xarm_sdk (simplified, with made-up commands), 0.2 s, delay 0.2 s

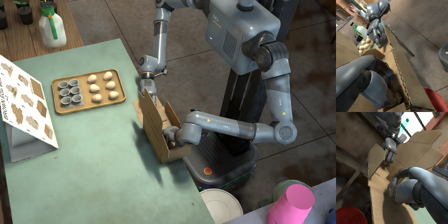R 433 -66 784, 26 44 -86, 39 77 51, 0, tips 36 77 95, 30 110 121, 6 40 64, -13 38 59. L 457 172 800, 14 -2 -99, -1 100 -2, 31, tips 17 -24 124, 26 -71 125, 6 -70 125, -15 -71 121. Base. Camera 962 914 2080, -35 -54 -76, -87 49 4
right.set_servo_cartesian([433.5, -66.5, 783.8, 149.4, 1.4, 152.2])
right.set_gripper_position(0)
right.move_thumb(35.5, 77.0, 94.6)
right.move_index(29.5, 110.0, 121.0)
right.move_middle(5.6, 39.9, 64.3)
right.move_ring(-13.0, 37.6, 59.5)
left.set_servo_cartesian([457.2, 171.8, 800.1, -179.0, 7.9, -179.0])
left.set_gripper_position(270)
left.move_thumb(16.8, -23.6, 123.8)
left.move_index(25.7, -70.8, 124.6)
left.move_middle(5.6, -70.3, 124.8)
left.move_ring(-14.7, -71.1, 121.2)
base.move(0.0, 0.0, 0.0)

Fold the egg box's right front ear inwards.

right.set_servo_cartesian([360.5, -108.3, 789.3, 152.8, 0.8, 161.8])
right.move_thumb(35.5, 77.5, 94.3)
right.move_index(29.6, 109.8, 121.2)
right.move_middle(5.6, 39.9, 64.2)
right.move_ring(-12.8, 37.6, 59.4)
left.set_servo_cartesian([456.2, 171.4, 782.5, -178.7, 7.2, -178.9])
left.set_gripper_position(283)
left.move_thumb(19.7, -27.4, 123.8)
left.move_index(26.6, -79.3, 126.3)
left.move_middle(5.6, -71.1, 125.0)
left.move_ring(-14.9, -71.0, 121.2)
